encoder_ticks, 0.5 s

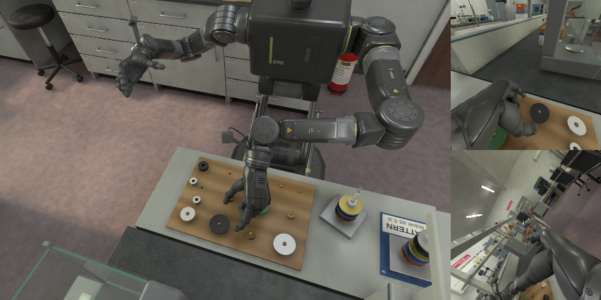R joints -25 40 61 133 110 -33 58, 378 -381 1044, 54 83 15, 83 -55 2, 96, tips 15 -12 123, 21 106 124, 4 106 125, -13 107 122, -28 104 102. L joints 96 12 -89 89 36 -79 129, 633 -61 863, 34 -46 -82, -82 -58 -2, 42, tips 15 -8 124, 15 -86 125, 6 -43 74, -10 -40 66, -21 -40 59. Torso joints 171. Base. Camera 925 40 1513, -58 -21 -78, -28 96 -5
1759,2504,2737,3561,3305,1673,2705,96,15,-12,123,21,106,124,4,106,125,-13,107,122,-28,104,102,3137,2183,1034,3060,2460,1153,3519,42,15,-8,124,15,-86,125,6,-43,74,-10,-40,66,-21,-40,59,171,0,0,2048

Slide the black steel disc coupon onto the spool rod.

1759,2504,2737,3561,3305,1673,2704,96,15,-12,123,21,106,124,4,106,125,-13,107,122,-28,104,102,3129,2170,1035,3038,2455,1174,3509,42,15,-8,124,15,-86,125,6,-43,74,-10,-40,66,-21,-40,59,171,0,0,2048
